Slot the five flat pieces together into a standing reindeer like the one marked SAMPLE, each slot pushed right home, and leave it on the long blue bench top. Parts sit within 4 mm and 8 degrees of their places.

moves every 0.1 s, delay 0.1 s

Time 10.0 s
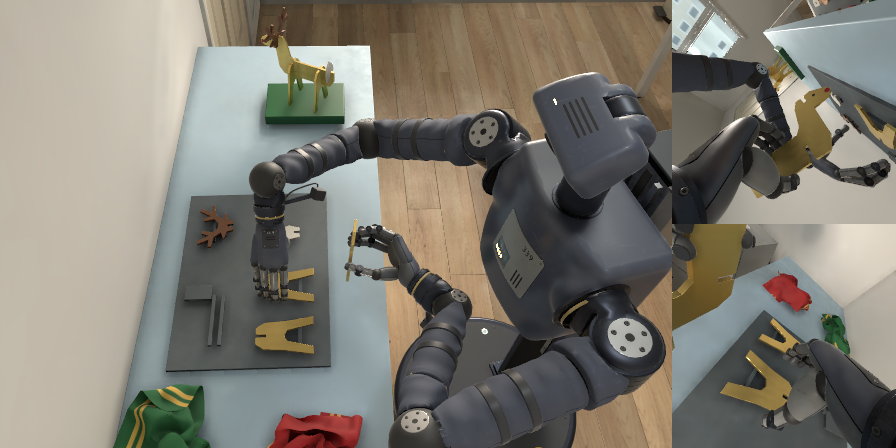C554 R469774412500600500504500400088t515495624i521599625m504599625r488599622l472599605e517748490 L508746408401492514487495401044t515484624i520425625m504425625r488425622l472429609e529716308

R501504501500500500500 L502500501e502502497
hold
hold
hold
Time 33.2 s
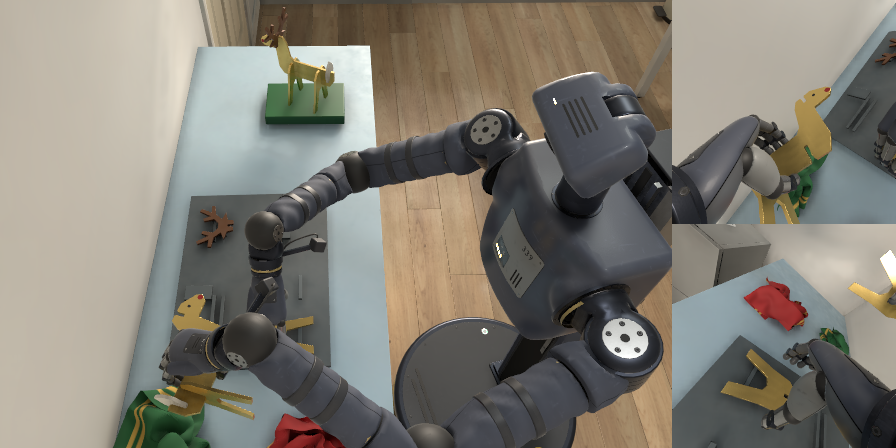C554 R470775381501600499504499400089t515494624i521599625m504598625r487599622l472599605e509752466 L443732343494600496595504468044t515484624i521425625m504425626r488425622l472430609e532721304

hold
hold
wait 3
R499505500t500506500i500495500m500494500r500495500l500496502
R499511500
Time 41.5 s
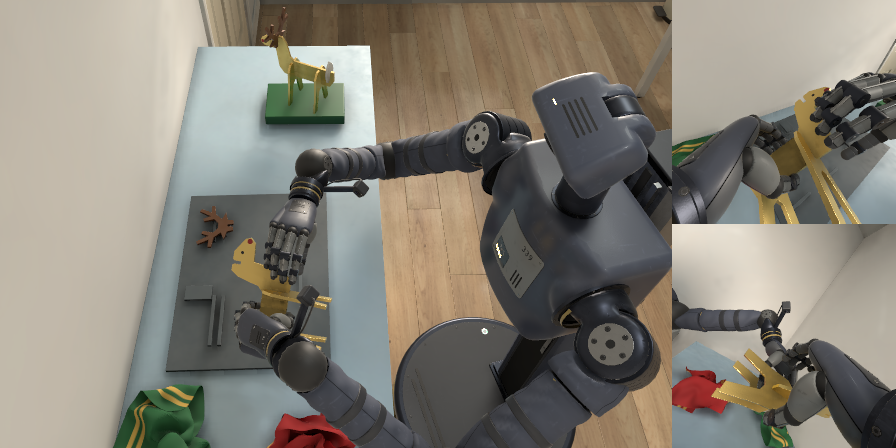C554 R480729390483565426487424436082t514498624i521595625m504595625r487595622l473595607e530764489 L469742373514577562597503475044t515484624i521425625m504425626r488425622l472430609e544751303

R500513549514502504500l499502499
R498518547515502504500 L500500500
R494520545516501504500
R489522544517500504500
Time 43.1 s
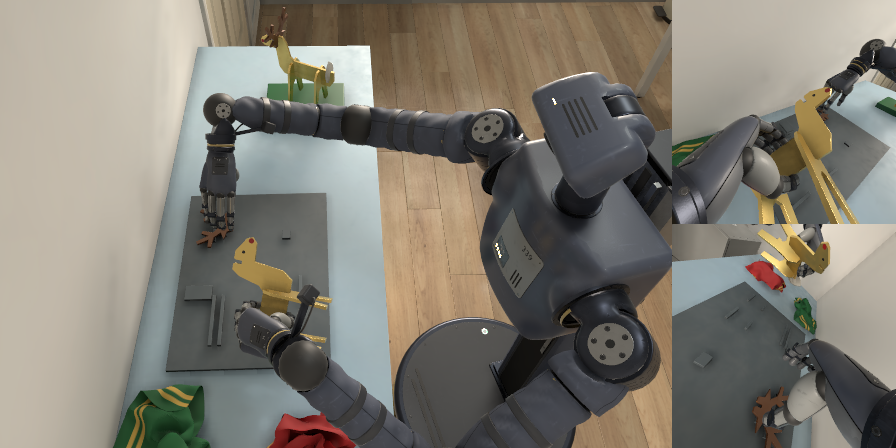C554 R437764450496600492502492400084t514497624i521596625m504596625r487596622l473594607e509736488 L469742373514577562597503475044t514484624i521425625m505425625r488425622l472430609e544751303

R484526506506499498500
R493522502 Lt502472494i500515497m500508498r500503500
R499514500
R500506500
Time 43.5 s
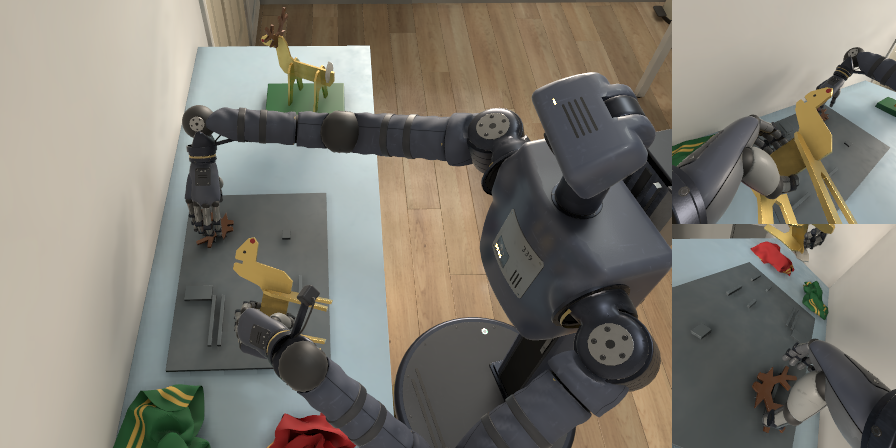C554 R429774453501600499504499400084t514497624i521596625m504596625r487596622l473594607e502730476 L469742373514577562597503475044t514485624i521425625m505425625r488425622l472430609e544751303

hold
hold
hold
hold
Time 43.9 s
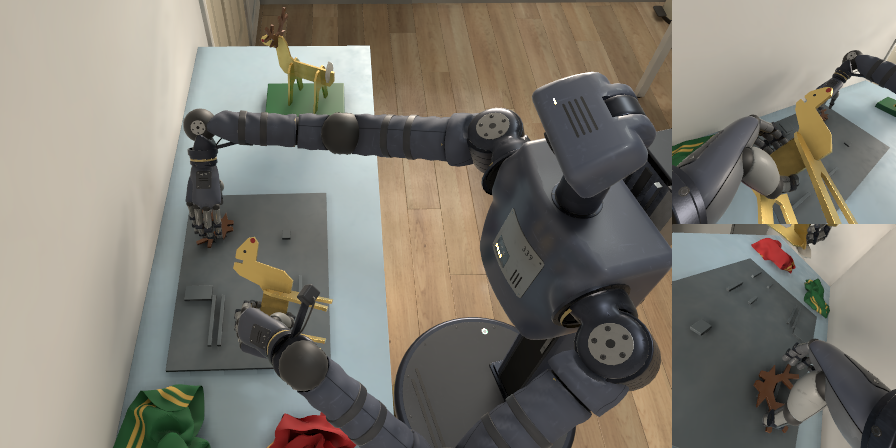C554 R429776453500600500503500400084t514497624i521596625m504596625r487596622l473594607e502730476 L469742373514577562597503475044t514484624i521425626m504425625r487425622l472430609e544751303

Lt503472494r501504499
hold
hold
hold
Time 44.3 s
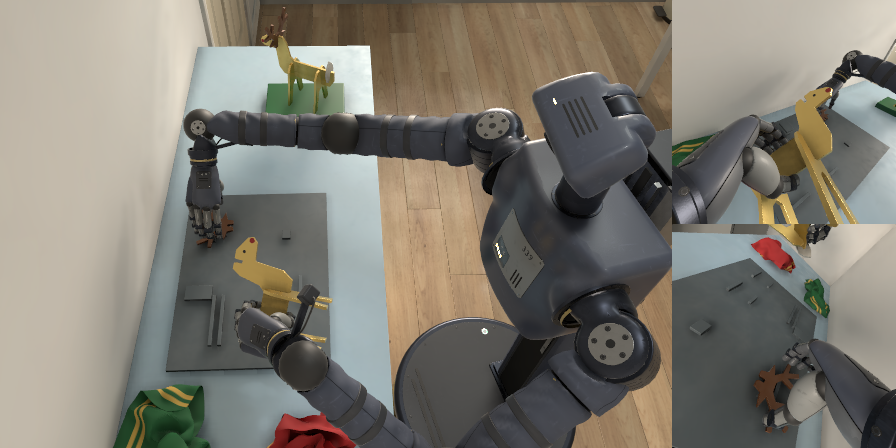C554 R429776453500600500503500400084t514497624i521596625m504596625r487596622l473594607e502731476 L469742373514577562597503475044t515485625i521425626m505425625r488425622l472430609e544751303

hold
Rt500499500i499502500m500493499r500498500
Rt500496500i497505500m500469490r500478497l501493502
Rt501493499i496508499m501456472r501452478l504464499
Rt501492499i496507498m502459459r502451457l507446477
Rm500478461r503467453l505455454
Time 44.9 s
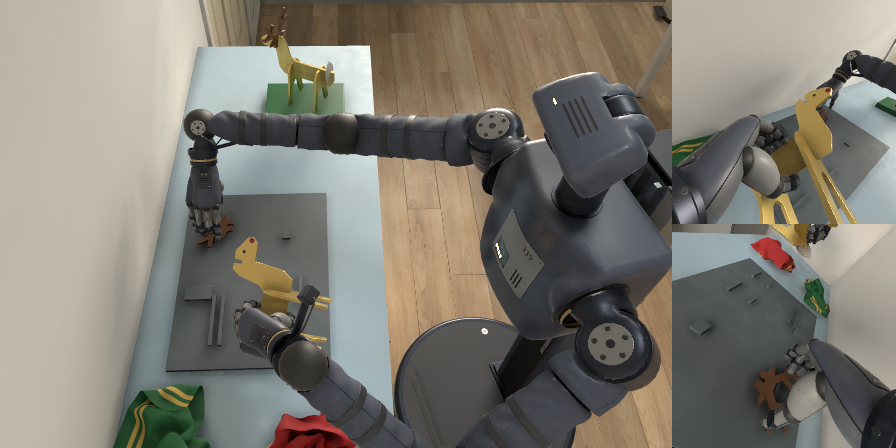C554 R429776453500600500503500400075t515493624i519602625m506566614r487571617l474582611e502731476 L469742373514577562597503475044t515485625i521425626m505425625r488425622l472430609e544751303

Ri496504498m500491480r502490469l503481457 Lt503472494
Rm501498493l499500476
Rm500499496l499503492
Rr500500498l500501496
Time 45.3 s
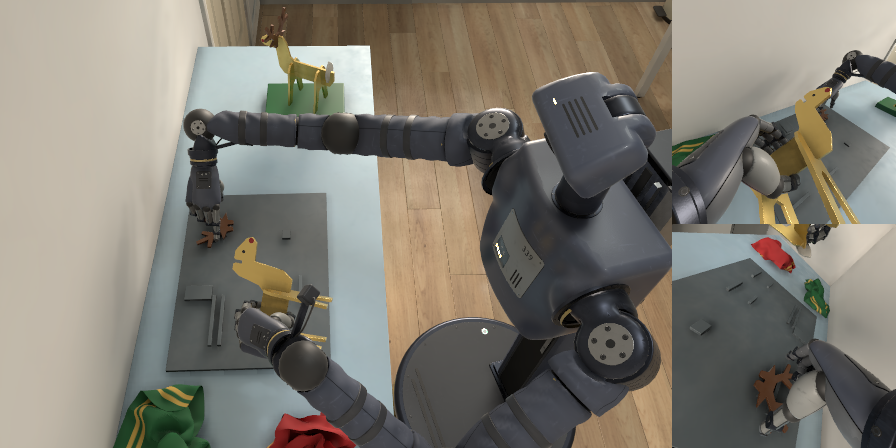C554 R429776453500600500503500400070t515488623i516602625m506544579r490540570l479538564e502731476 L469742373514577562597503475044t516484625i521425626m505425625r488426622l472430609e544751303

Rr500500497
R501501500t500511501i500493500r500500497
R501502500t500516501i500488500
R500503500t500515501i500488500
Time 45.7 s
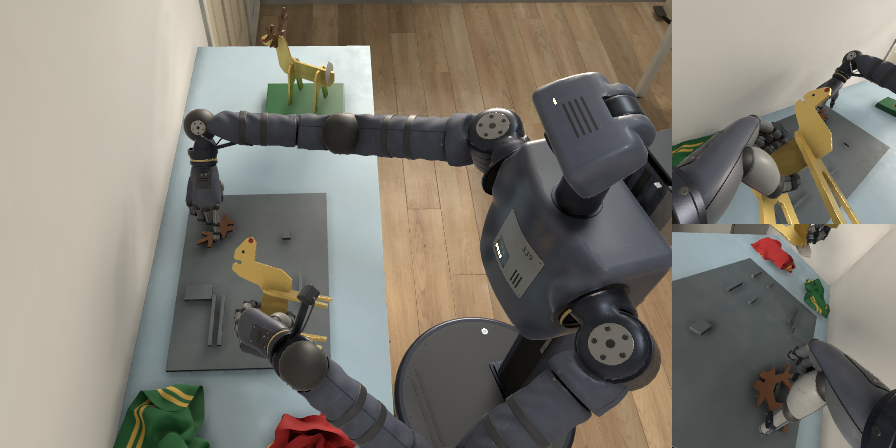C554 R429776453500600500503500400067t515490624i515602625m506543575r490540567l479539560e502731476 L469742373514577562597503475044t516484625i521425626m505425625r488426622l472430609e544751303

R500503500t500511500i500490500
R500503500m500500499r500500499l500500499
R500504500t500503500i500497500
R501504500t500503500i500497500
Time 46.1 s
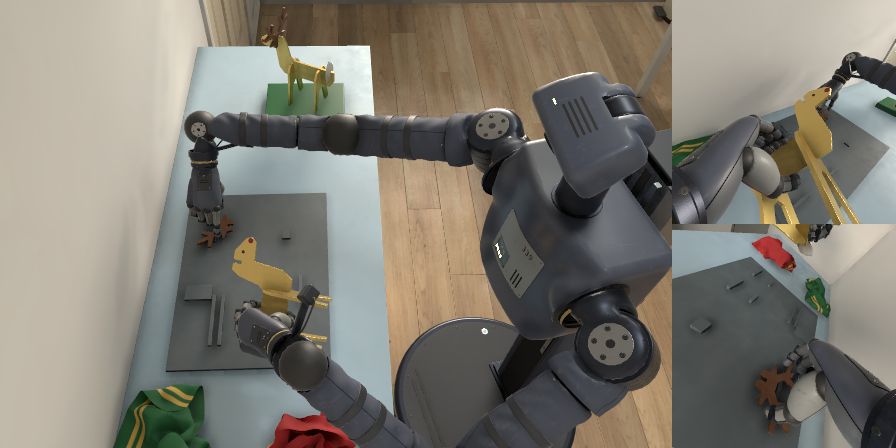C554 R429777453500600500503500400043t515507624i515586625m506543575r490540566l479539560e502731476 L469742373514577562597503475044t516484625i521425626m505425625r488426622l472430609e544751303

R501503500t500501500i500499500
R500504501
R500508500
R500510500
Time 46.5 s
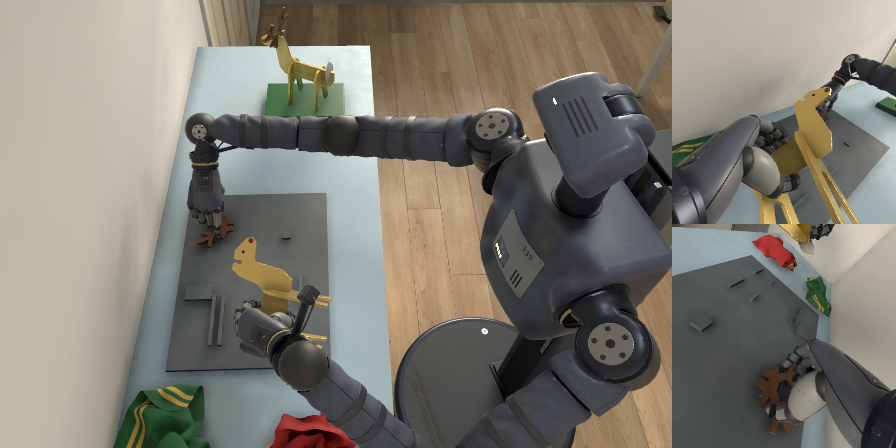C554 R429779453500600500503500400040t515509624i515584625m506543574r490540566l478539559e502732476 L469742373514577562597503475044t516484625i521425626m505425625r488426622l472430609e544751303

R501509500500500499500
R501507500
R500505499500500500500
R500503499
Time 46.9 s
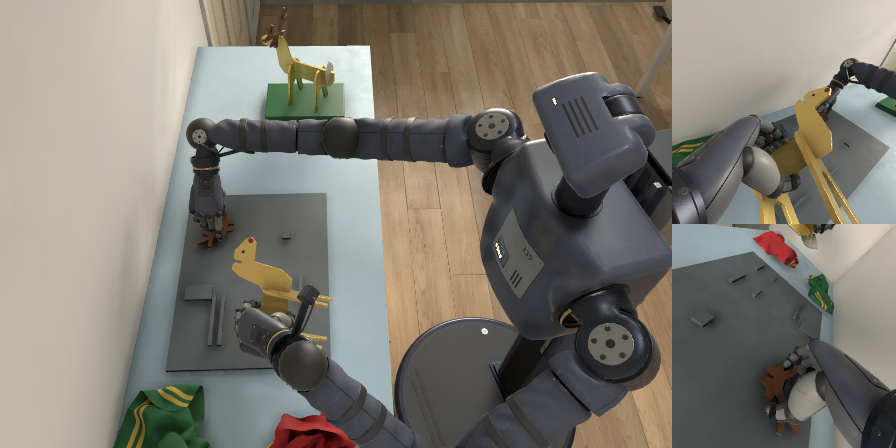C554 R429783453501600500503500400040t515509624i515585625m506543574r490540566l478539559e502732474 L469742373514577562597503475044t516484625i521425626m505425625r488426622l472430609e544751303

hold
hold
Rt500502500i500498500
Rt500504500i500495500
hold
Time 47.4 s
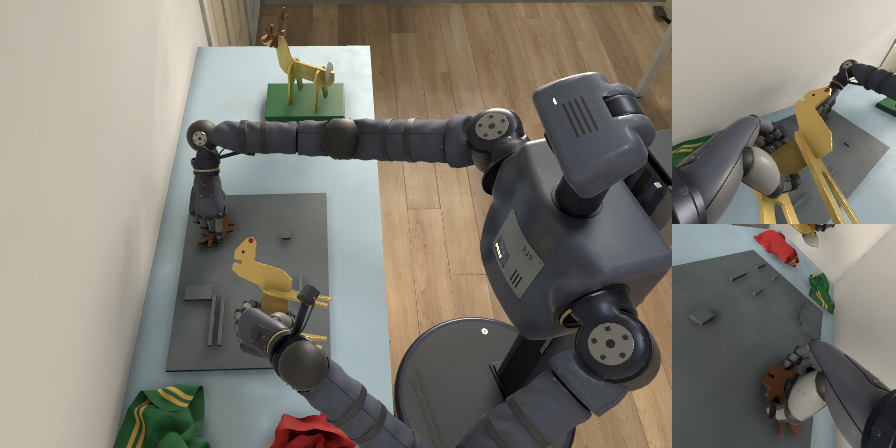C554 R429784453501600500503500400040t515509624i515584625m506543574r490540566l478539559e502733474 L469742373514577562597503475044t516484625i521425626m505425625r488426622l472430609e544751303

Rt500504500i500495500
Rt500504500i500495500
Ri500495500
Rt500504500i500495500
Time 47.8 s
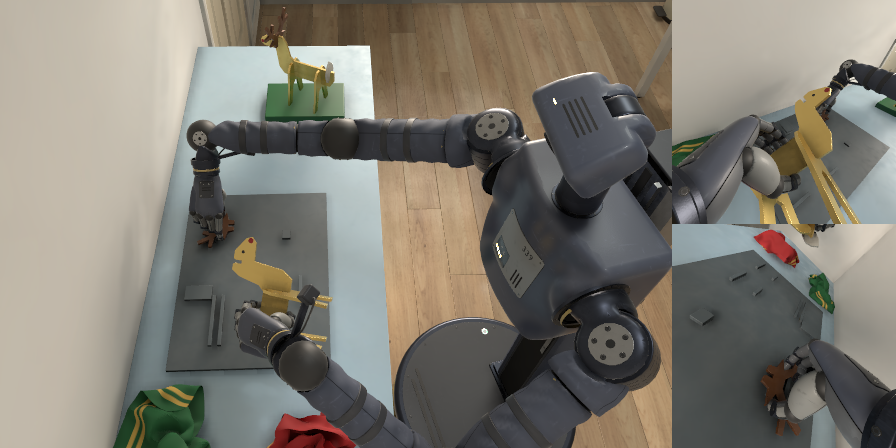C554 R429784453501600500503500400031t515514624i515578625m506543574r490540566l478539559e502733474 L469742373514577562597503475044t516484625i521425626m505425625r488426622l472430609e544751303

Rt500501500i500499500
Rt500505499i500495499m500500499r500501499l501500499
Rt500508499i500492499m500500497r500500497l501500497
hold
Rt500509499i501491499m500500497r500500497
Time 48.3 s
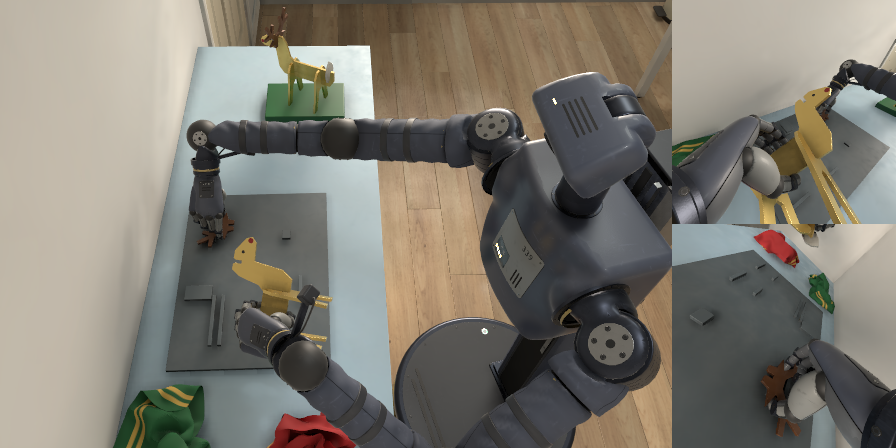C554 R429784453501600500503500400029t515516624i515575625m506543572r490540564l479539557e502733474 L469742373514577562597503475044t516484625i521425626m505425625r488426622l472430609e544751303

Ri501491499m501500497r500500497l501501498
Rt501509499m501500497l501501498
Rm500500497r500500497l500500498
R500499500t501509499i501491499m500500497r500500497l500500498
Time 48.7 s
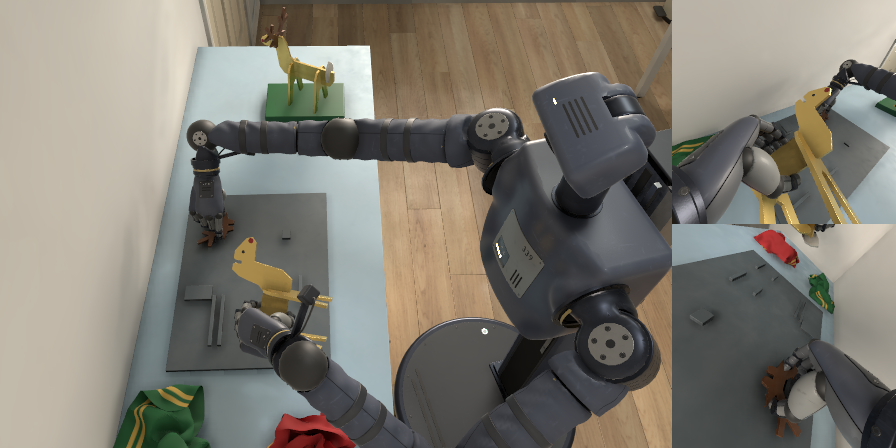C554 R429784453501600500503500400028t515516624i515575625m507543568r490540561l479540555e502733474 L469742373514577562597503475044t516484625i521425626m505425625r488426622l472430609e544751303

R500493500
R500484500m500500497r500501498l500501498
R501471494497501500500
R502462486493502500500
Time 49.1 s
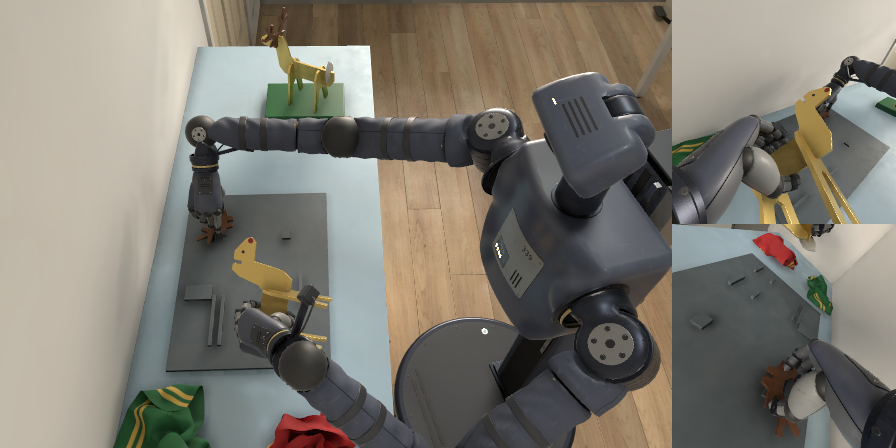C554 R429779452501600499503499400027t515516624i515574626m506543565r491540558l479540552e502732475 L469742373514577562597503475044t516484625i521425626m505425625r488426622l472430609e544751303

R503461477488503500500t500509499m500501499r499501499l500501499
R504463468484504501500
R504466462481505501500e507513506
R504467461480505501500m500501499r500501499
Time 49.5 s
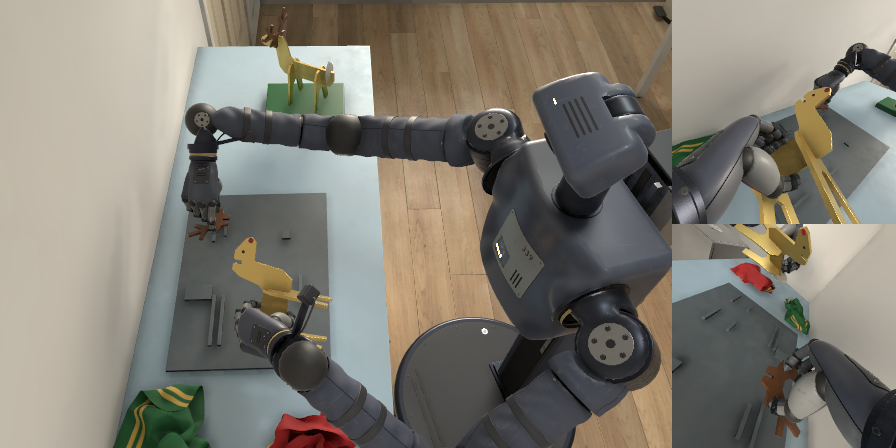C554 R430762440499598480498480402027t515517624i515574626m506544563r490541557l478541551e504733478 L469742373514577562597503475044t516484625i521425626m505425625r488426622l472430609e544751303

R505468461480505501500
R505469461480506502500
R505469461480506502500
R505469461480505502500
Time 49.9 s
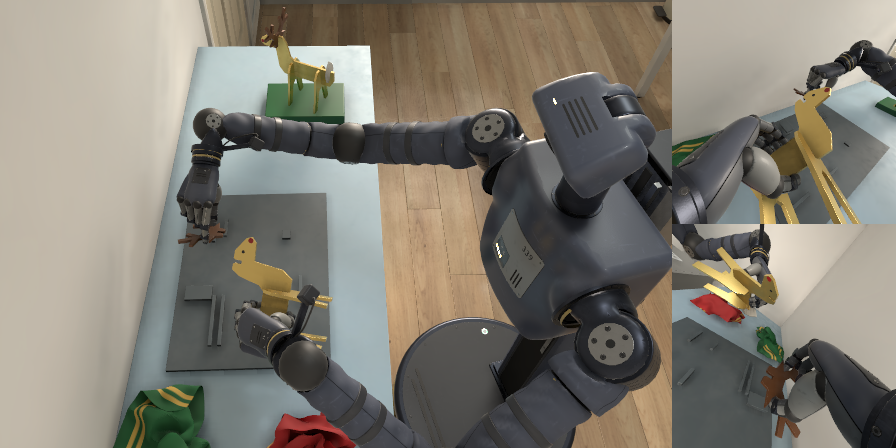C554 R432748422494588453491452413027t515517624i515573626m506545563r490542556l478541551e507741478 L469742373514577562597503475044t516484625i521425626m505425625r488426622l472430609e544751303

R505469460481505503500
R506470460481506504500
R510473464483505503500t501509499i501491498r500501499
R513478470486504503500
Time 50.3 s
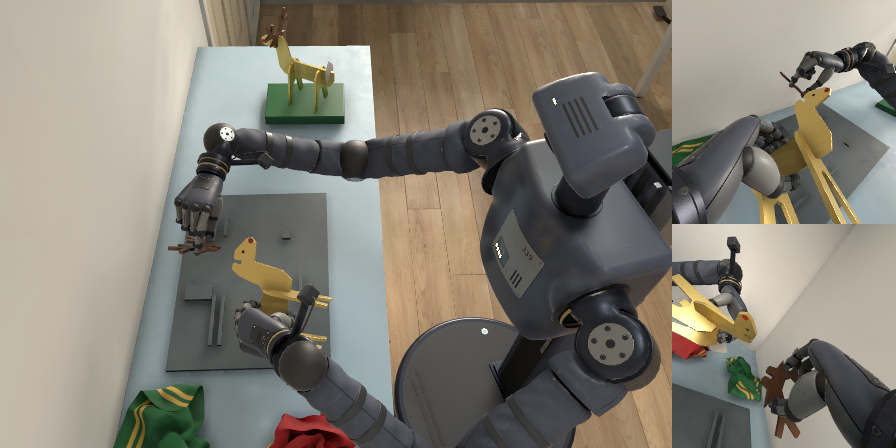C554 R434734404486571431487430430026t515518624i515573625m506545563r490542556l478541551e509749473 L469742373514577562597503475044t516484625i521425626m505425625r488426622l472430609e544751303

R515487480491502502500
R517496490
R512499497e506505507
hold
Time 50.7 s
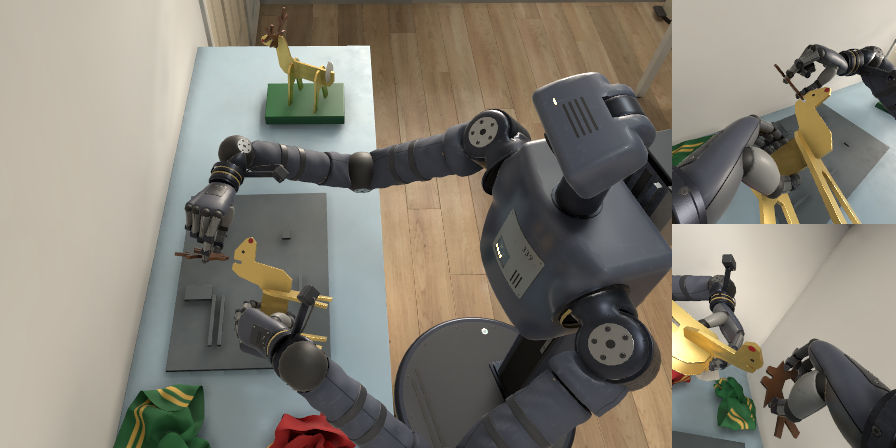C554 R441729397483563424487422438027t515517624i516573625m506545563r490543556l478541551e513756471 L469742373514577562597503475044t516484625i521425626m505425625r488426622l472430609e544751303

hold
hold
hold
hold
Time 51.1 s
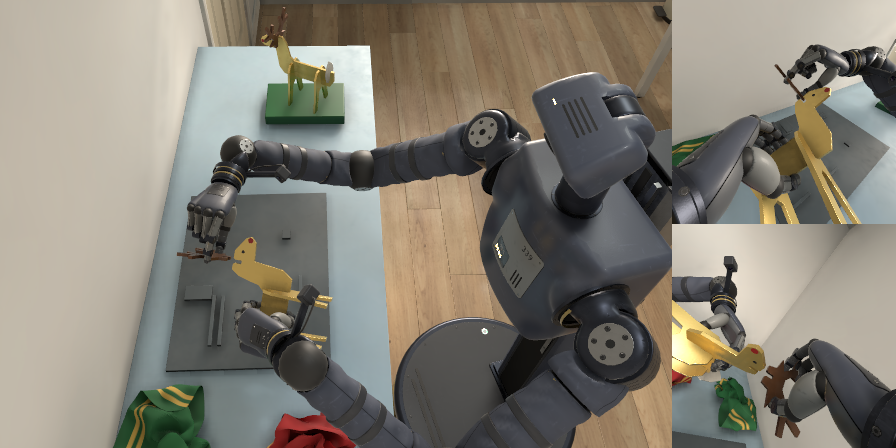C554 R441729397483563424487422438027t515517624i516573625m506545563r490543556l478541551e514757472 L469742373514577562597503475044t516484625i521425626m505425625r488426622l472430609e544751303

hold
R503501499500501501500
R506501498
R508500498
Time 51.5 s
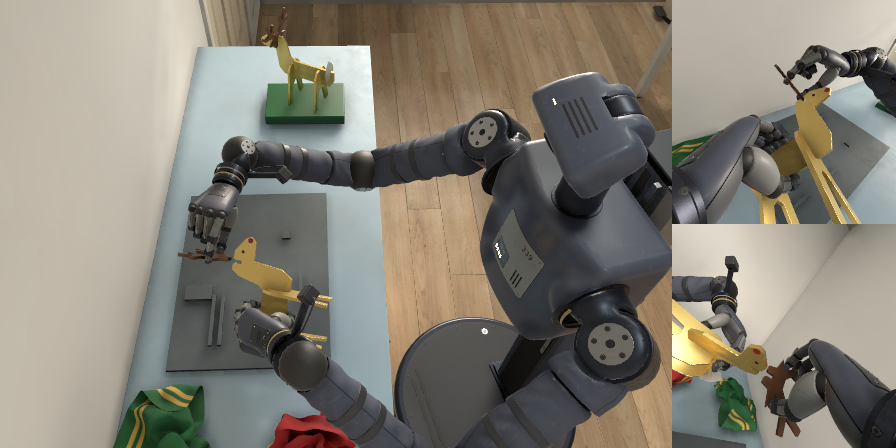C554 R442730396482563425487422438028t515517624i515574625m506545563r490543556l478541551e514757472 L469742373514577562597503475044t516484625i521425626m505425625r488426622l472430609e544751303

R509499498
R510500498
R510500498
R510500498
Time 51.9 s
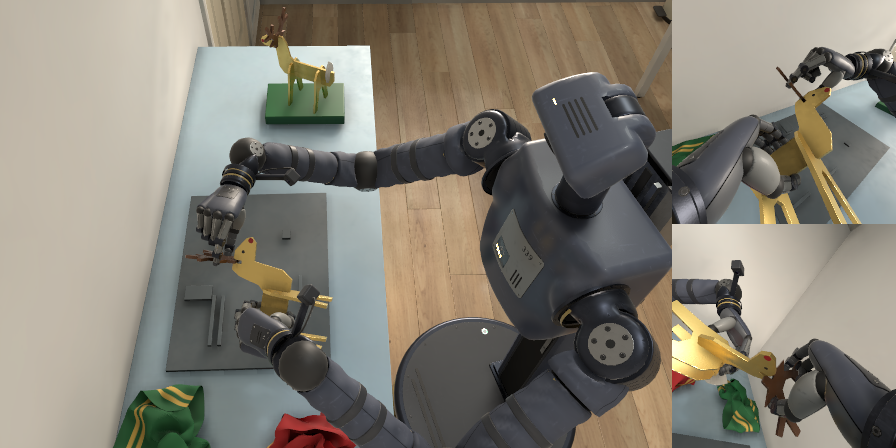C554 R446730395482563425487422438028t515517624i515574625m506545563r490543556l478541551e516759473 L469742373514577562597503475044t516484625i521425626m505425625r488426622l472430609e544751303

R509500498
R506500498
hold
hold
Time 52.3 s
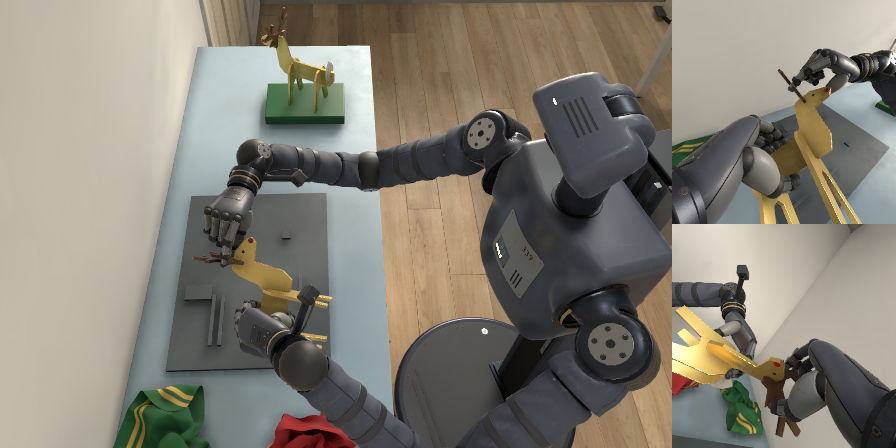C554 R449730395481563425487422438028t515517624i515574625m506545563r490543556l478541551e518760475 L469742373514577562597503475044t516484625i521425626m505425625r488426622l472430609e544751303

hold
Lt501472494r499502500
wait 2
R504500500
R506500499
R506500499
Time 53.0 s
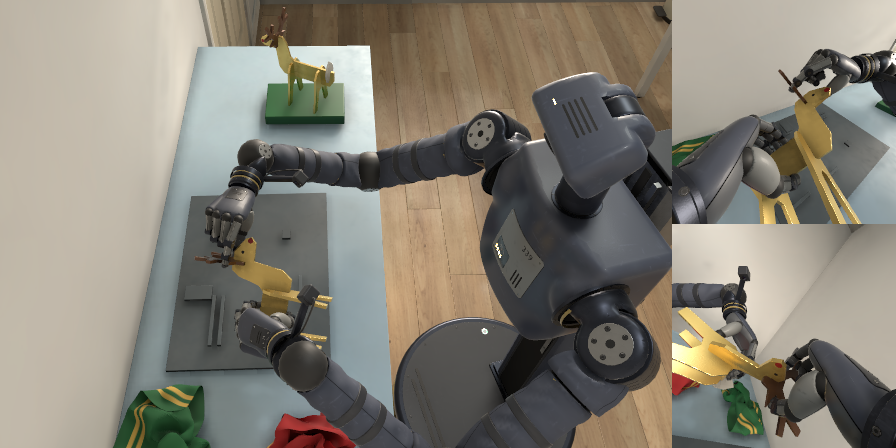C554 R450730395482563425488422438028t515517624i515574625m506545563r490543556l478541551e518761475 L469742373514577562597503475044t516484625i521425626m504425625r487425622l472430609e544751303

R504499499
hold
R501500500 Lr501503499
hold
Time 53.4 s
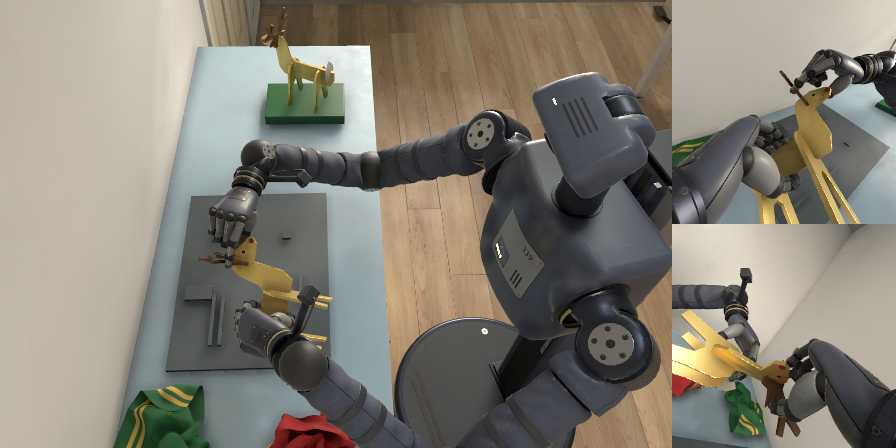C554 R451729394482563425487422438028t515517624i515574625m506545563r490543556l478541551e519761475 L469742373514577562597503475044t515484625i521425626m504425625r487425622l472430609e544751303

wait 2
Rt500505500i500495500
R501499500t501500500i500499500
Rt500499500i500501500
R500499501t500497500i500503500
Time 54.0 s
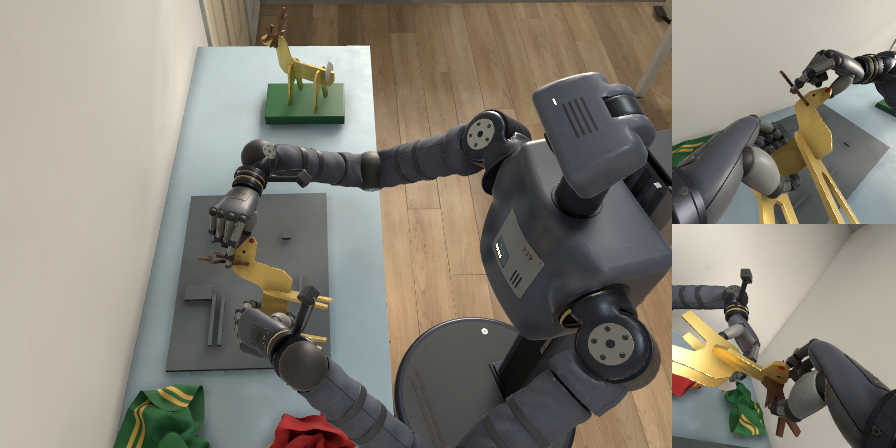C554 R451729394482563425487422438030t515515625i515575625m506545563r490543556l478541551e519761475 L469742373514577562597503475044t515485625i521425626m504425625r488425622l472430609e544751303

R501497503t500497500i500504500
R502494507t500493500i500509500m500499503r500499502l500499502
R504487516t500490500i500511500m500499506r500498506l501497503
R506480524i500508500r500499504l500498505
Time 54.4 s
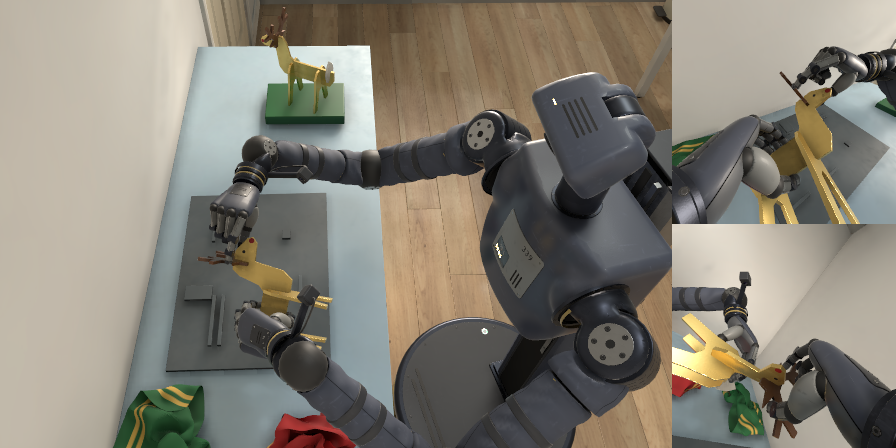C554 R452728397482563425487422438038t515510625i515582626m506544564r490542557l478541552e519761476 L469742373514577563597503475044t515484625i521425626m504425625r488425621l472430609e544751303

R507477527t500497500m500500506r500499503l500499503
R507478526t500501500m500500506r500499505l500500502
R506483520l501500502
R504489513r500500504
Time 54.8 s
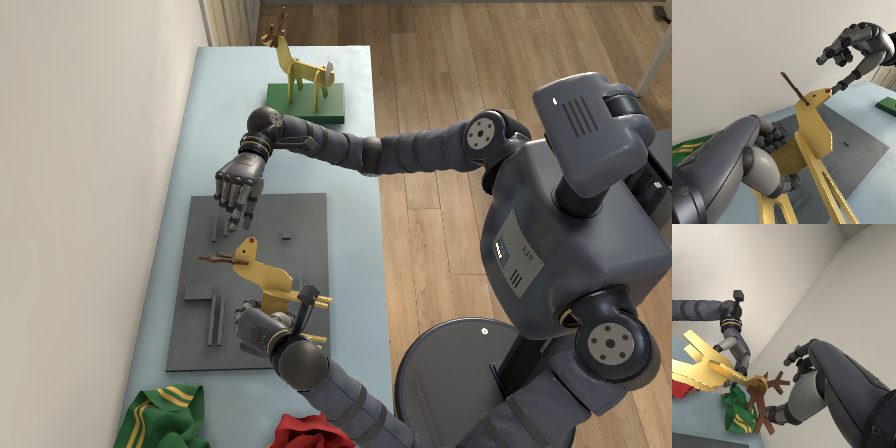C554 R455718408481563425487422438046t515505625i515588626m506544572r490540563l478539556e520757483 L469742373514577562597503475044t515484625i521425626m504425625r488425621l472430609e544751303

R502494506m500500501l500500502
Rl500500502
hold
Rr500500501
hold
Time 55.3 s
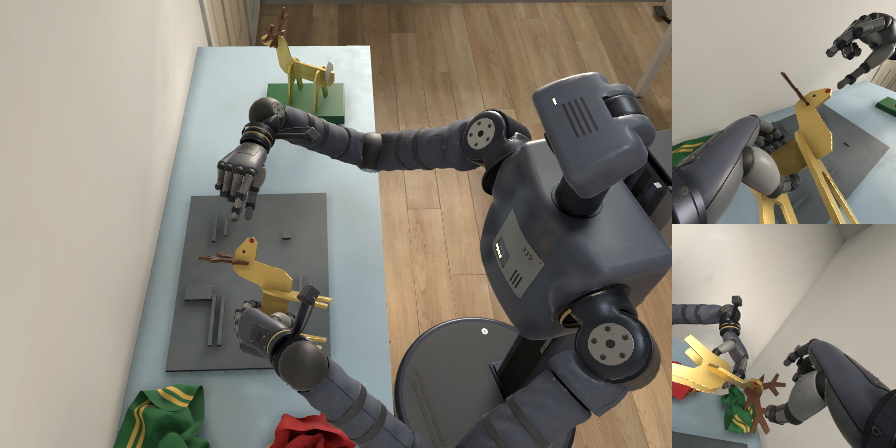C554 R455716410482563425487422438045t515506625i515588626m506544574r490540566l479539559e520756485 L469742373514577562597503475044t515484625i521425626m504425625r488425621l472430609e544751303

R500500500
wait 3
L500500499 B500500499
R500500501 B500500498
R501500503 L501499498 B500500496
R501500504500501500500 L501499498500499500500 B500500495
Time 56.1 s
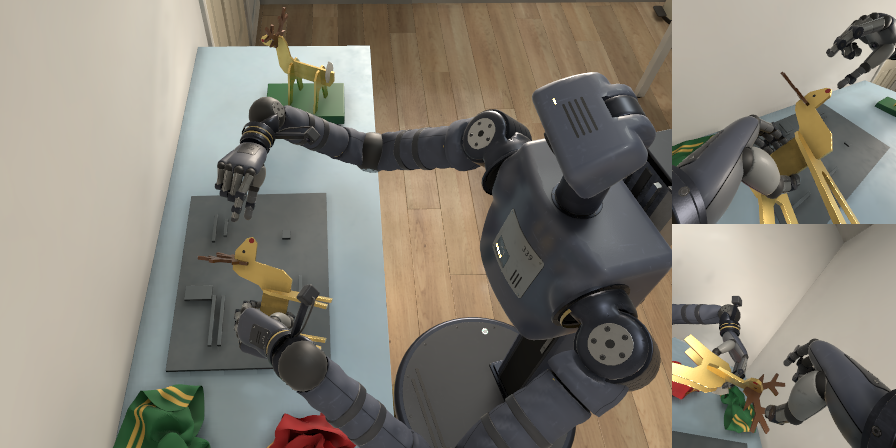C554 R455716411481563425487422438045t515506625i515588626m506544574r490540566l479539559e520756485 L469742373514577562597503474044t515484625i521425626m504425625r488425621l472430609e544751303

R501500503 L501499498 B500500494
R500500502 L501500496500499500500 B500500493
R500499502 L501500494 B500500492
R501499503500501501500 L501499494501499500500 B500500491
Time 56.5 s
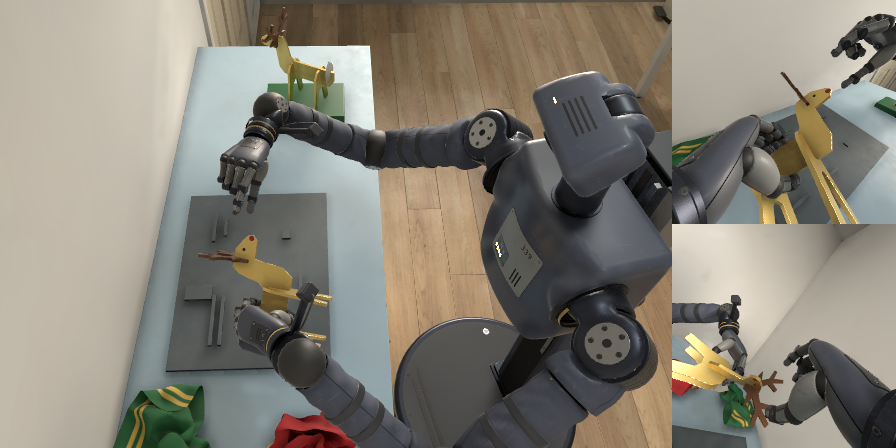C554 R456716415479563425485422439045t515506625i515588626m506544574r490540566l479539559e522756488 L469742374515577562597503474044t515484625i521425626m504425625r488425621l472430609e543751304

R501500503 L502499493500498500500 B500500490
R501500503 L503499492500498500500 B500500489
R501499503 L502500490500498500500 B500500488
L502500489500498500500 B500500487
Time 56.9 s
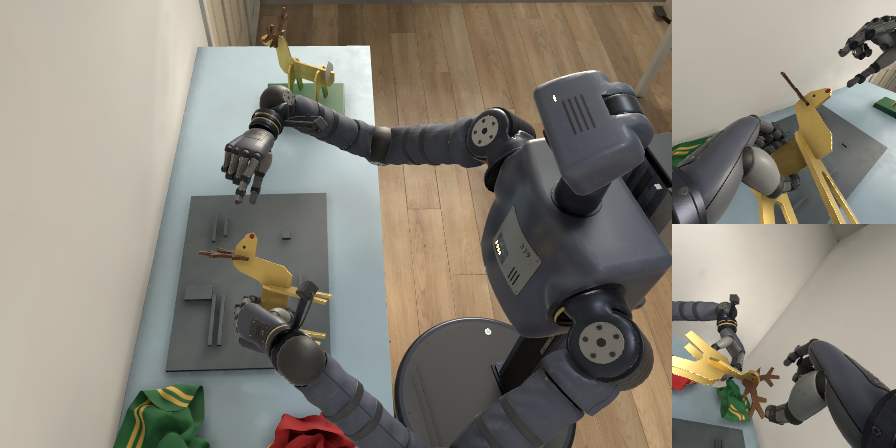C554 R456716421476563426484422439045t515506625i515588626m506544574r490540566l479539559e525756491 L469742376515577562596503473044t515484625i521425626m504425625r488425621l472430609e542751304

R500500502500501500500 L502500488500498500500 B500500486
R501500503 L503499487500498500500t503472493r500502500 B500500485
L503499487500497500500 B500500484
R501500502 L503499486500497500500 B500500483
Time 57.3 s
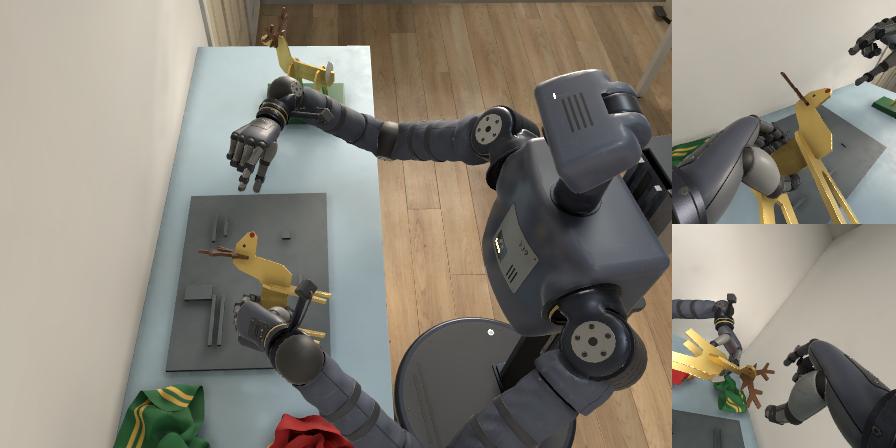C554 R458716429472563427481422440045t515506625i515588626m506544574r490540566l479539559e530756495 L468742376515577562596503472044t516484625i521425626m504425625r488425622l472430609e540752303

R501500502 L503500485500497500500 B500500482
R501500502 L503500484500497500500 B500500482
R501500502500501500500 L503500483500497500500 B500500481
L504499482500496500500 B500500480
